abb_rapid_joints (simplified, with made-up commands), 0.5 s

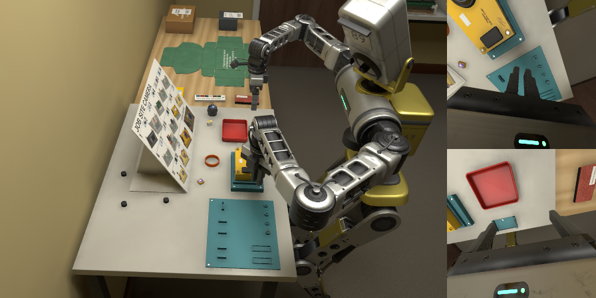R joints 96 69 -92 123 -86 92 -126, 363 -271 124, 0 0 -100, 1 -100 0, 110. L joints 92 45 -92 121 91 -89 -56, 362 141 102, 0 0 -100, -74 67 0, 12. Torso joints 377. Base. Camera 476 947 942, 0 -75 -67, -100 -3 4
T_ROB_R: MoveAbsJ [96.4,68.5,-91.9,122.7,-86.1,92.0,-126.3], v10, fine, tool0;
T_ROB_R: g_MoveTo 110.0;
T_ROB_L: MoveAbsJ [92.0,44.8,-91.6,121.3,91.1,-88.9,-55.8], v10, fine, tool0;
T_ROB_L: g_MoveTo 11.7;
Set_torso [377.2];
Set_base [0.0,0.0,0.0];

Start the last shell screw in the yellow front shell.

T_ROB_R: MoveAbsJ [96.5,68.5,-91.8,122.7,-86.0,92.2,-126.2], v10, fine, tool0;
T_ROB_L: MoveAbsJ [91.3,65.0,-93.1,129.8,89.1,-88.2,-18.7], v200, fine, tool0;
Set_torso [376.3];
Set_base [0.1,0.0,0.0];
